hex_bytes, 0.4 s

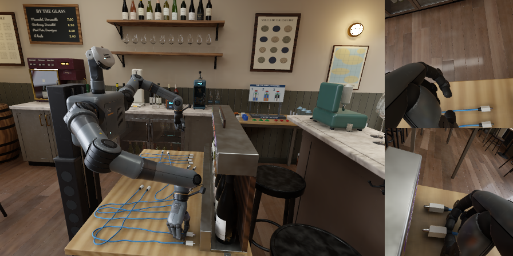R -18 638 651, 25 97 -3, -48 9 -87, 0, tips 17 34 107, 25 54 108, 6 44 73, -13 40 65. L -61 453 1474, 32 80 -51, 36 -60 -72, 11, tips 17 -27 107, 26 -65 109, 6 -44 75, -13 -40 67. Base. Camera 636, 1 28 96, 100 -2 0

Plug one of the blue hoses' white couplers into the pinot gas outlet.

7CE80E6A8A296EF883FFF8017F680C80980C81A8008017DE7FF8017DF800800800800800800E1E800800800800800800800800800800800800800800803
